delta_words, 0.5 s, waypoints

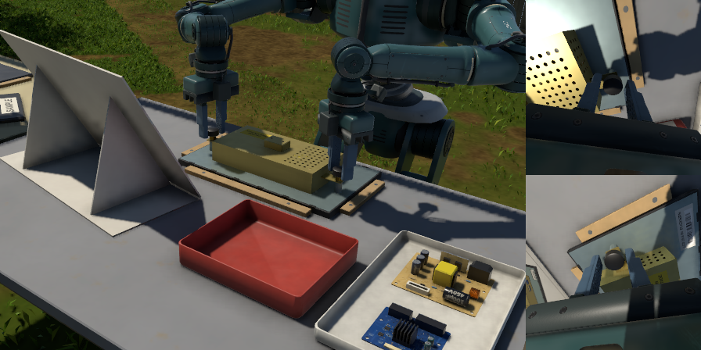R -94 458 1143, 1 100 -1, 74 0 67, 35. L 159 457 964, 1 100 0, 44 0 -90, 35. Base. Camera 520, 1 44 90, 100 -3 0

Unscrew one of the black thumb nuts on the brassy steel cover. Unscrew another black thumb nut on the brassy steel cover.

R right 0 ccw 2 close 35 L right 0 ccw 2 close 35 B500500500
